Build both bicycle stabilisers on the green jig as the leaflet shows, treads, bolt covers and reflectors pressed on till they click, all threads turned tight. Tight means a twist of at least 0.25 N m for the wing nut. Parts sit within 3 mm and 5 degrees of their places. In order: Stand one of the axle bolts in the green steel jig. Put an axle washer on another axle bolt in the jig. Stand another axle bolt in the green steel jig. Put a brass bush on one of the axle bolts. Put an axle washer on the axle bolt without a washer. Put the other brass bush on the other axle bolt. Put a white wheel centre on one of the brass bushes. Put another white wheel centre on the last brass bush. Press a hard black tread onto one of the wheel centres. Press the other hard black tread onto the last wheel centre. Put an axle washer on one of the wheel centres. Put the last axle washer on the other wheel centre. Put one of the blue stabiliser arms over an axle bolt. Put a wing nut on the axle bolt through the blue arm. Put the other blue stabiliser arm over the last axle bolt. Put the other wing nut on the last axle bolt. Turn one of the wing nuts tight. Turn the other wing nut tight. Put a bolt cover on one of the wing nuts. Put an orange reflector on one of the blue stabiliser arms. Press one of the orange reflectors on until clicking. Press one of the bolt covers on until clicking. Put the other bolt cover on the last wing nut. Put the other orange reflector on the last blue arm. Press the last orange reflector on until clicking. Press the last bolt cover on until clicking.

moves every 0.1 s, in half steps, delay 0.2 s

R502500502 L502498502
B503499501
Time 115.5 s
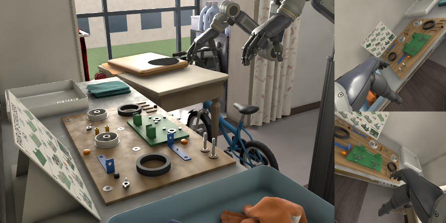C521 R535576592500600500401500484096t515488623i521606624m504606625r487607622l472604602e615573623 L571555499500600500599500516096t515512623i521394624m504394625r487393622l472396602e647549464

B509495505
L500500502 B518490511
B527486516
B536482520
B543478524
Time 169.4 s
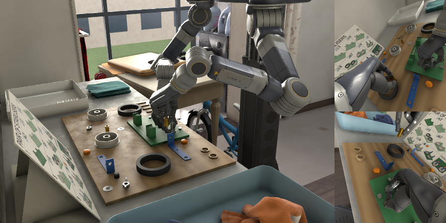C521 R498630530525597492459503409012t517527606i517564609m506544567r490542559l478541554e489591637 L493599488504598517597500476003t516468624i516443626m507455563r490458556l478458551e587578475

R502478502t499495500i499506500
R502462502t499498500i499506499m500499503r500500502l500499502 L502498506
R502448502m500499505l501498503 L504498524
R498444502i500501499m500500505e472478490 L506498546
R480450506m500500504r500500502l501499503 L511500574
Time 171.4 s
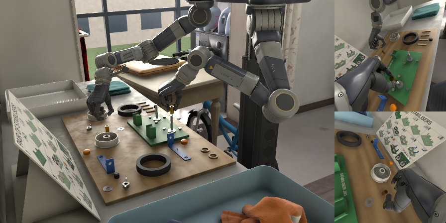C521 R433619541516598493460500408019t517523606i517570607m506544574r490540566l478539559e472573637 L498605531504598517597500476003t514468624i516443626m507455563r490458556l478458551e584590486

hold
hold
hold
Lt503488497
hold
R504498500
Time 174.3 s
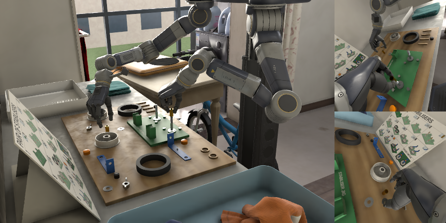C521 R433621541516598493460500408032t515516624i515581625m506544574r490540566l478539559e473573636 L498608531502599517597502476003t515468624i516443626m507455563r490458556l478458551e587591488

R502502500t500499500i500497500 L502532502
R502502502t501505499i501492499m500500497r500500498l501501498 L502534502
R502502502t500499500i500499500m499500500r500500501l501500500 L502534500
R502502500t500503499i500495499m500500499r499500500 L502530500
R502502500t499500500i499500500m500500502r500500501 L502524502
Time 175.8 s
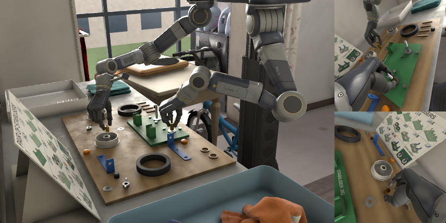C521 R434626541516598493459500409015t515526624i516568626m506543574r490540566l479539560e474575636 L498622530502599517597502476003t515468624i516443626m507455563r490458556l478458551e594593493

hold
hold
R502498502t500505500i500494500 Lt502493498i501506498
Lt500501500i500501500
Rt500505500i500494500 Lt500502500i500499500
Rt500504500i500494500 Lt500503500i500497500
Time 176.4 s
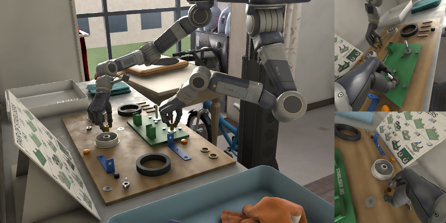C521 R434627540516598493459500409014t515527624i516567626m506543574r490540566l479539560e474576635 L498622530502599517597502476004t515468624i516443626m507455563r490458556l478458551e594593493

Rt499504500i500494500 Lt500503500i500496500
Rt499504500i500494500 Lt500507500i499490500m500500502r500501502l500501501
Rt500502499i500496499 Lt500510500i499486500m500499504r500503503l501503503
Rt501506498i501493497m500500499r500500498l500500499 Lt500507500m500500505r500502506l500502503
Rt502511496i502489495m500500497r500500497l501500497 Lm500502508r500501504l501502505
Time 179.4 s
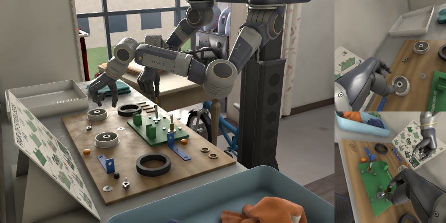C521 R482605562516598493460500408003t515533624i516557625m506545563r490543556l478542551e491582662 L440598519504598517597500476023t515480625i515426626m507457574r490460566l479461559e536566484

L500558498e506516510
L504534500
L504520500
L502510498
L502504500
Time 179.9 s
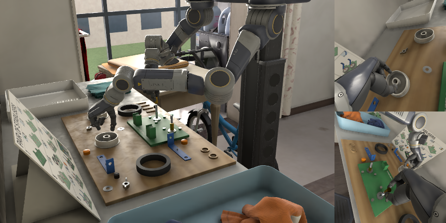C521 R483605561516598494460501408003t515533624i516557625m506545563r490543556l478542551e491582662 L437618518505598517597499476023t515480625i515426626m507457574r490460566l479461559e537573489

hold
hold
hold
hold
R502500500496500502500 L502514500
R502502498494500504500 L502528500500500502500
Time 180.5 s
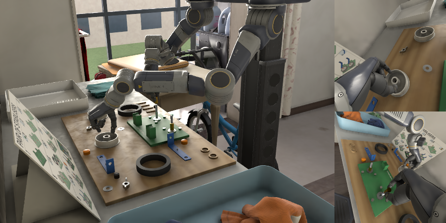C521 R483605561516598493460501408003t515533624i516557625m506545563r490543556l478542551e491582662 L437620518504598517597500476023t515480625i515426626m507457574r490460566l479461559e537573489

R504504500 L504532500
R504508500500500502500 L502526500
R502508500 L502516500
R500510500
R502518500
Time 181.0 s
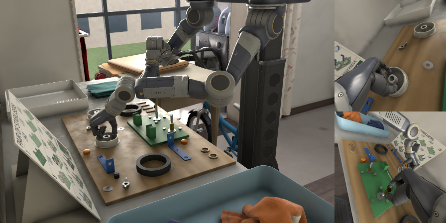C521 R483607561514599491460498408003t515533624i516557625m506545563r490543556l478542551e494584663 L437627518504599517597500476023t515480625i515426626m507457574r490460566l479461559e537576491

R502528500
R502532502
R502532502
R502534500
R502534500
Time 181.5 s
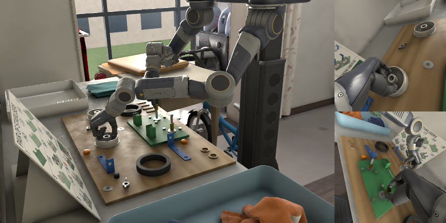C521 R483614561514599491460498408003t515533624i516557625m506545563r490543556l478542551e497586664 L437627518504599517597500476023t515480625i515426626m507457574r490460566l479461559e538576491

R502530500
R502526500
R504514500
R502504502
hold
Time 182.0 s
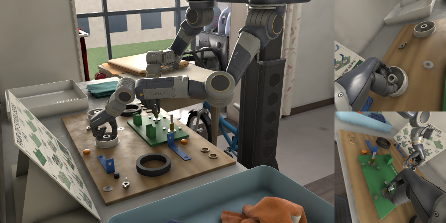C521 R483622561514599491460498408003t515533624i516557625m506545563r490543556l478542551e501588665 L437627518504599517597500476023t515480625i515426626m507457574r490460566l479461559e538576491

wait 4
R502500500
hold
hold
Rt502506499i501495499 Lt500495500i500507500
Rt500501500i500500501
Rt500499500i500501500 Lt500495500i500507500
Rt500497500i500502499 Lt500495500i500507500
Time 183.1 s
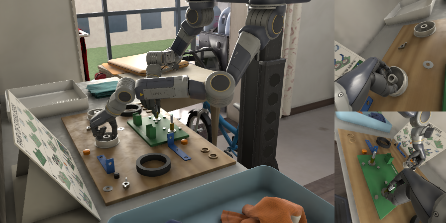C521 R482622561514599491460498408004t516533624i516558626m506545563r490543556l478542551e501588665 L437627518504599517597500476019t515478625i515429626m507457574r490460566l479461559e538576491

Rt500496500i500503499 Lt500496500i500507500
Rt500492500i499510500m500500502r500499502l500499501 Lt499495500i500507500
R502498500t500490500i499514500m500497504r500496504l501498505 Lt499498499i500505498
Ri499511500m500499507r500499505l500499503 Lt500492498i501509497m500500498r500500499l500500499
Rm500500506r500499503l501498506 Lt501486496i502514495m500500497r500500497l501500497
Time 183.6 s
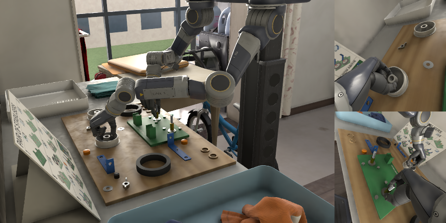C521 R482622561514599491460498408011t516528624i516563626m506545563r490543556l478542551e501588665 L437627518504599517597500476011t515473625i515437627m507457574r490460566l479461559e538576491

Rm500500506r500501504 Lt502484495i502514495
Rm500500505 Lt502484495i503515495m500500497r500500497
Rr500501503l500500502 Lm500500497r500500497l501499498
R502488500r500500502 Lt501485496m500500497l501500498
R502468500 Lm500500497r500500497l500500498
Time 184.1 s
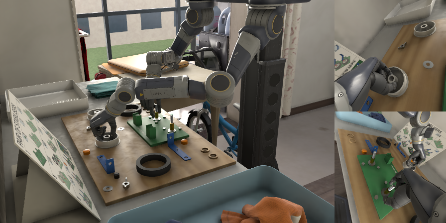C521 R482622561514599491460498408023t515520624i515574626m506543572r490541563l479539558e501588665 L437627518504599517597500476009t515472624i515438626m507456571r490460563l479461557e538576491

R488458504r500499501 L504486500t502486496m500500497r500500497l500500498
R462462512r500499501 L508466502
R430472523 L526446506t502485496i501515495m500500497r500499498l500499498
R398484533r500499501 L554432512e538500466
R382492539502500498500r500500501 L582432517e556508462
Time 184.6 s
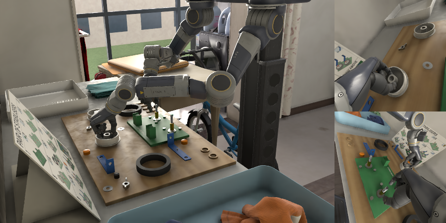C521 R478615562514599491460498408024t515520624i515574626m506543574r490541565l478539559e497585665 L438624518504599517597501476009t515472624i516438626m507456567r490460559l479460553e538576490

R378496541 L600442521m500499498r499499499l500499499e566518470
R378502539 L608454521e570526479
R378508539 L612464523e572528489
R380512539 L616472525r500499499l500499499e574530497
R382516539502500500500 L616476525e576532505
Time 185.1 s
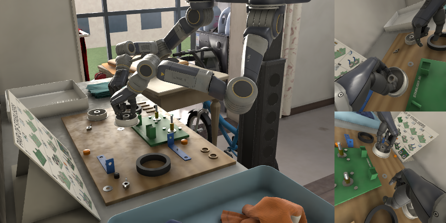C521 R447613572516598492460499408024t516520624i515574626m506543574r490540566l478539559e487576666 L459608522503599516597501477010t515472624i515438626m507455564r490459557l478459552e554580482

R400518533 L612484523e576532513
R428520525 L604494521e574530519
R458518516 L586500517
R480514510 L560506514
R492510504 L536510510
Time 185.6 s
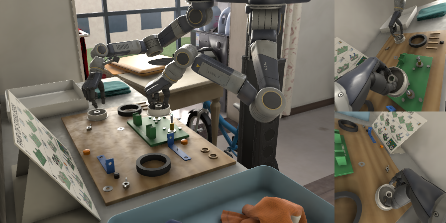C521 R417618581516598493460500408024t515520624i515574626m506543574r490540566l478539559e477569658 L491603529503599517597501477010t515472624i515438626m507455563r490458556l478458551e579590486

L518510504
R500502500 L508508500
R502502500 L504504500
L504502502
hold
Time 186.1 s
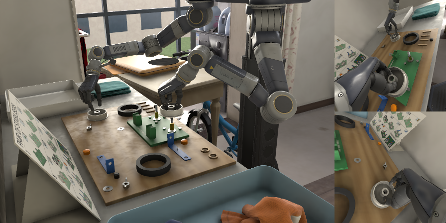C521 R415620582516598493460500408024t516520624i515574626m506543574r490540566l478539559e477570657 L498605531504599517597501476010t515472624i515438626m507455563r490458556l478458551e584593489

hold
hold
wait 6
R504496500 L502500498
hold
hold
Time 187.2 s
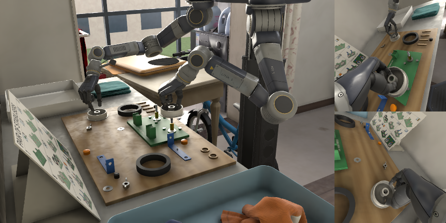C521 R415620582516599493460500408024t516520624i515574626m506543574r490540566l478539559e477570657 L498605531504599517597500476010t515472624i515438626m507455563r490458556l478458551e584593490

hold
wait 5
R502514500 L502500502500500502500
R504528498 L500502502498500504500
R504532498 L500512502
R504526500 L502520500
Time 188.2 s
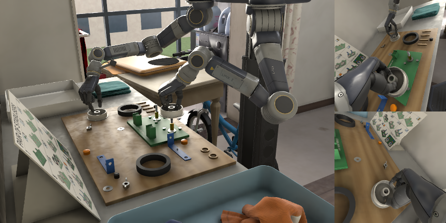C521 R415622582516598493460500408024t516520624i515574626m506543574r490540566l478539559e477570657 L498605531503599517597501476010t515472624i515438626m507455563r490458556l478458551e585593490

R502516500 L502526500
L502528500
L502526500
L502520500
L502514500
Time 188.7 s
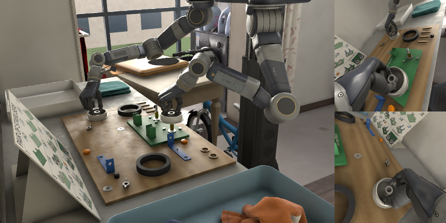C521 R415627582516598493460500408024t516520624i515574626m506543574r490540566l478539559e478573655 L498612531502599516597502476010t515472624i515438626m507455563r490458556l478458551e588595493

L502510500
L504508500
L504508500
L502512500
L502518500
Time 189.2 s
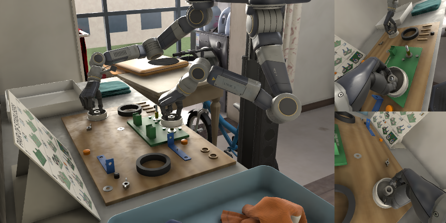C521 R415627582516599493460500408024t516520624i515574626m506543574r490540566l478539559e478573655 L498615531502599516597502476010t515472624i515438626m507455563r490458556l478458551e590596495

L502526500
L502528500
L502520500
L502512500
hold
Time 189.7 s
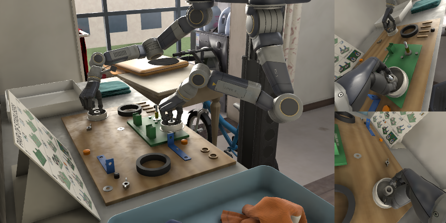C521 R415627582516598493460500408024t516520624i515574626m506543574r490540566l478539559e478573655 L498621531502599516597502476010t516472624i515438626m507455563r490458556l478458551e593597497

hold
hold
Rt499505500i500494500 L504500500t501492498i501508498r500499500
Lt501500500i500501500r500500499
Ri500494500 Lt500502500i500499500r500501500
Rt500504500i500494500 Lt500503500i500497500r500501500
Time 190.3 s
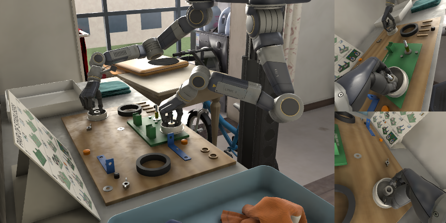C521 R415627582516599493460500408020t515522624i515571626m506543574r490540566l478539559e478573655 L498622531502599516597502476010t516472624i515438626m507455563r490458556l478458551e594597498

Rt500504500i500494500 Lt500503500i500496500
Rt500504500i500494500 Lt500507500i500491500m500500502r500501502l500501501
Rt500504500i501494500 Lt500504500m500501505r500499504l501503503
Rt501502500i501495499 Lm499500506r500501505l500501504
Rt501508498i502491497m500500498r500500498l500500499 Lm499500506l500501503
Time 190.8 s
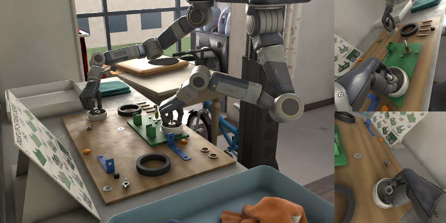C521 R415627582516599493460500408012t515527624i515564626m507543574r490540566l478539559e478573655 L498622531502599516597502476018t516477624i515433626m507455563r490459556l478458551e594597498

Rt501514496i502487495m500500497r500500497l501500497 Lt499499500m500500506r500501506l500499504
Rt501515495i502486495m500500497 L502488500m500500502l501501505
Rt501516496i502485496m500500497r500500497 L502470500m500500502l501501504
R508488500m500500497r500500497l501500498 L498462488500502500500m500500502r500500502
R516470496t501515496i502485495m500500497l500500498 L494464468498506500500m500500502
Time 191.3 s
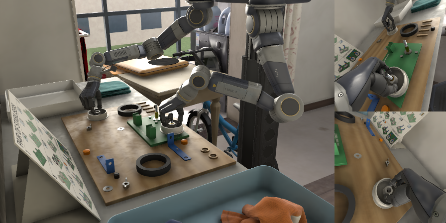C521 R415627582516599493460500408010t515528624i516562625m507543571r490540564l479539557e478573655 L498621531502599516597502476022t515479624i515427626m506456572r490460564l478460557e593597497

R538456488m500500497r500500497l500500498e506490526 L488472440496510502500
R572446477m500500497r500500497l500500498e516494536 L479482410492516502500m500500501
R596444471e524500538 L473492392492518502500
R608448467m500500497r500501497l500501498 L471500386492520502500
R614452465 L471506386490520504500
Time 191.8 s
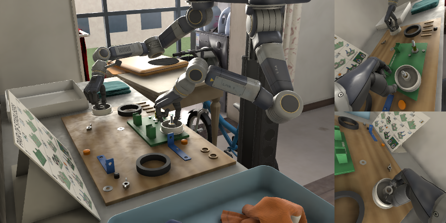C521 R424619579515599493460500408010t515528624i515562626m507544567r490540560l479539554e480572661 L495613518503599512595501469022t515478624i515427626m506456574r490460566l479461559e588591488

R614456465 L471510386490520504500
R616460465500500498500m500501498r499501499l500501499e510504510 L473516392492518504500
R618464465e504502502 L475520400492516504500
R616472465e502508494 L481522418492514504500
R612480467r500502499l500501499e500512484 L490520444494510502500
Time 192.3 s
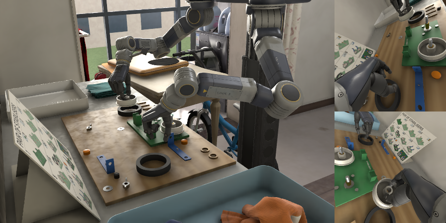C521 R454606570515599493460500408010t515528624i515562626m507544564r490541557l479541552e486574667 L486615487502600504588500452022t515478624i515427626m506456574r490460566l479461559e582580476

R594490473 L494516470496506502500
R566504482 L498512486
R540512490 L500508496
R520512496 L500506500
R506510500
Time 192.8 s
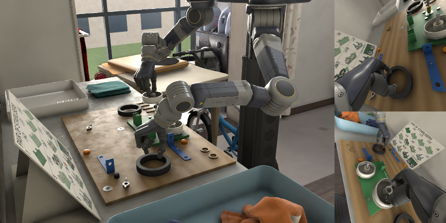C521 R480603562516599493460500409010t515528624i515562626m507545563r490543556l478542551e487577664 L483620472500600500583500444022t515478624i515427626m506456574r490460566l479461559e577577474

R502506500 L502500502
hold
R502500502
hold
hold
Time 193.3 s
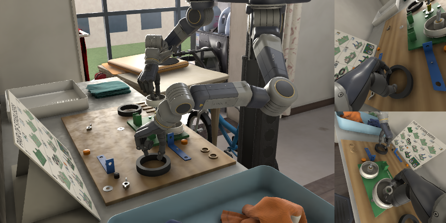C521 R483605561516598493460500408010t515528624i515562626m507545563r490543556l478542551e488579663 L483621472500600500583500445022t515478624i515427626m506456574r490460566l479461559e577577474

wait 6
R500500502
hold
hold
hold
L502498502t500502501i500497500m500500501
Lt500515502i500482499m499496513r500500504l500500502
Lt500535497i501463493m498476533r498491529l501501515
Lt500548487i502456487m497436538r495457547l497480540
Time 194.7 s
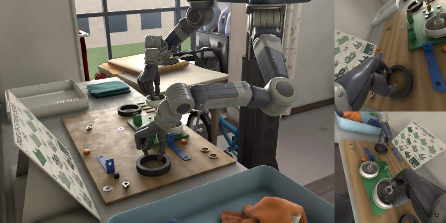C521 R482605561516598493460500408010t515528624i515562626m507545563r490543556l478542551e489579664 L483621472500600500583500445024t515480625i515426626m506456575r490460566l479461559e577577474

L500498502t500542482i506463484m499421521r494423538l492438539
Lt499526484i504478487m500440502r496425514l489416510
Lt500511491i504488492m501472493r502453494l494436489
Lt500504496m500489495r503481493l499472483
Li501498499r503488493l500492491
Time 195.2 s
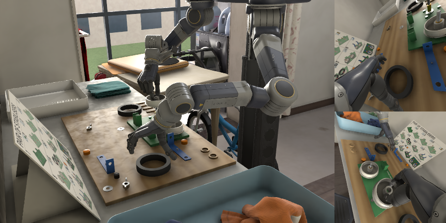C521 R482605561516598493460500408010t515528624i515562626m507545563r490543556l478542551e489579664 L483621472500600500583500445096t514534609i520374609m504377612r484385613l470392599e577577474

L502504502t500493506i500509507m500507507r501505506l502505505
R500502500498500502500 L502514502t500488509i500513510m500512509r500509508
R500508500496500502500 L502522502i500512509m500512509
R502516500 L502524502t500492506i500505504m500505504l501503502
R502522502 L500524502t500498502i500499500m500499500
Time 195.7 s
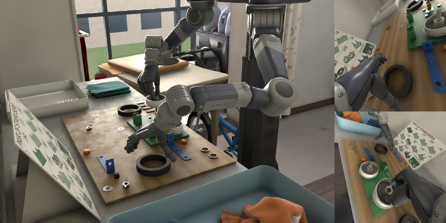C521 R482606561515599492460499408010t515528624i515562626m507545563r490543556l478542551e489579664 L483623472500600500583500445096t515528613i521380615m504380616r488380614l471384593e577578474

R502526502 L500524502t500502498i500501500m500500499
R502526502 L502518500t500502498i500502501m500501501
R502522502 Lt500499500e498496496
R502516502 Li499500500m500500501
R500512500 Lt500494503i500503502m500502501
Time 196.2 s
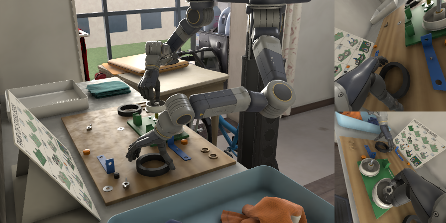C521 R482613561515598492460499408010t515528624i515562626m507545563r490543556l478542551e494582665 L483629472500600500583500445096t515525616i521384617m504383619r487383616l472386595e576580476

R500508500 Lt500499501i500499500m500501500
R502506502 Li501500500m500500499l500500501
R502510502 Li500499499m500499499
R502516502 Lm500499500
R502524502
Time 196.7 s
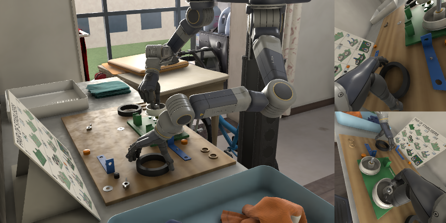C521 R482615561515598491460498408010t515529624i515562626m507545563r490543556l478542551e495583665 L483629472500600500583500445096t515522618i521384618m504383619r487383616l472386595e577579476

R502530504 L500500502
R502532504 Ll500499499
R500536502
R500538502
hold
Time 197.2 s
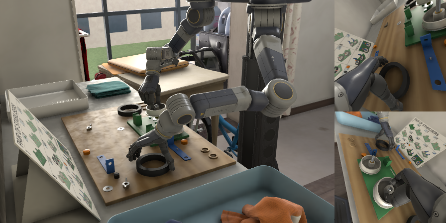C521 R483617561515598490460497408009t516530623i515563625m507545563r490543556l478542551e496584666 L483629473500600500583500445096t515522617i521384617m504383619r487383616l472386595e576579476

hold
hold
hold
L496500498
L496500496
hold
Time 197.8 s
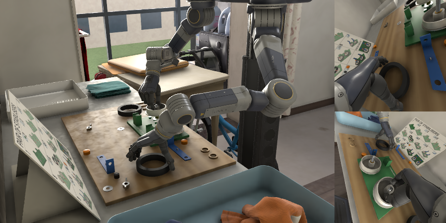C521 R483617561515598491460497408009t516530623i515563625m507545563r490543556l478542551e496584666 L483629473500600500583500445096t515522617i521384617m504383619r487383616l472386595e576580476

hold
L498500500
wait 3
R500528502
R500520502
R500512502e498498504
R500502502
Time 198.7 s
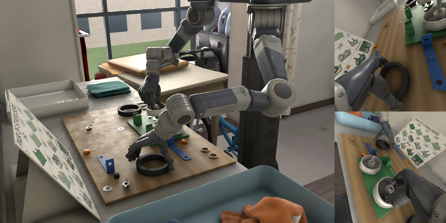C521 R482617561515598491460498408009t516530623i515563625m507545563r490543556l478542551e496584665 L483629472500600500583500445096t515522617i521384617m504383619r487383616l472386595e576579476

R502496502
R504490502
hold
R502496502
hold
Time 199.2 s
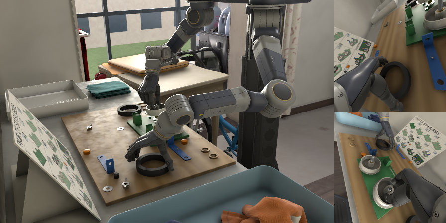C521 R482616561515598492460499408010t516529624i515563625m507545563r490543556l478542551e494583665 L482629472500600500583500445096t515522617i521384617m504383619r487383616l472386595e576580475

hold
hold
R502500502500500504500
R504502502502500506500
R504504500
R502508500
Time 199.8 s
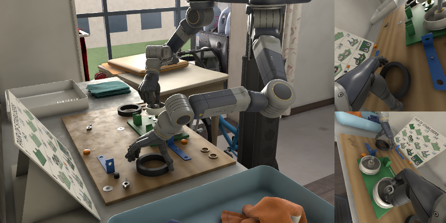C521 R482616561514599492460498408010t516529624i515563625m507545563r490543556l478542551e494583666 L482629472500600500583500445096t515522617i521384617m504383619r487383616l472386595e576580476

R500518502
R500526502
R502528502
R502526502
R502516502
